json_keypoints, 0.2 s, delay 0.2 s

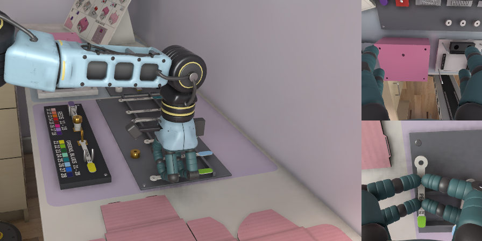R 505 -461 787, 0 0 -100, 4 100 0, 0, tips 19 -8 109, 19 8 109, -19 7 109, -19 -8 109. L 498 246 1023, 0 0 -100, 0 -100 0, 112, tips 19 66 131, 19 -66 131, -19 -66 131, -19 66 131. Base. Camera 243 -1046 1216, 38 82 -43, 92 -38 8
{"right": {"points": [504.5, -460.6, 907.0, 504.1, -470.8, 787.0, 505.0, -450.8, 786.9], "thumb": [18.6, -8.3, 109.0], "index": [18.6, 7.5, 109.1], "middle": [-18.6, 7.4, 109.0], "ring": [-18.6, -8.4, 108.9]}, "left": {"points": [498.1, 246.5, 1143.2, 497.9, 180.6, 1023.2, 497.8, 312.3, 1023.2], "thumb": [18.6, 66.1, 131.0], "index": [18.6, -66.1, 131.0], "middle": [-18.6, -66.1, 131.0], "ring": [-18.6, 66.1, 131.0]}, "base": [0.0, 0.0, 0.000]}

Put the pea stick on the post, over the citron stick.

{"right": {"points": [498.2, -454.4, 915.2, 496.9, -464.5, 795.2, 499.4, -444.6, 795.2], "thumb": [18.6, -5.5, 106.8], "index": [18.6, 4.2, 105.8], "middle": [-18.6, 3.5, 106.1], "ring": [-18.6, -4.3, 106.0]}, "left": {"points": [498.5, 246.2, 1143.2, 498.2, 180.2, 1023.3, 498.2, 311.9, 1023.1]}, "base": [0.0, 0.2, 0.000]}
